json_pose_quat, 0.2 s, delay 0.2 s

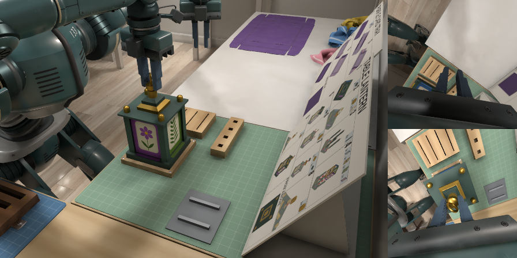R 378 1 210, 0 1 -100, 98 -22 0, 25. L 381 281 204, 0 0 -100, 91 42 0, 18. Base. Camera 761 -589 563, -35 74 -57, 91 41 -3
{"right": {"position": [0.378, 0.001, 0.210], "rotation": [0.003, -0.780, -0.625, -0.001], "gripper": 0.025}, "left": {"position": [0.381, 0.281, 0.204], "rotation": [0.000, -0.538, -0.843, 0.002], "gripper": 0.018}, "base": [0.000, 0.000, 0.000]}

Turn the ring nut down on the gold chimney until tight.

{"right": {"rotation": [0.001, -0.978, -0.208, 0.001], "gripper": 0.000}, "left": {"position": [0.382, 0.281, 0.204]}}
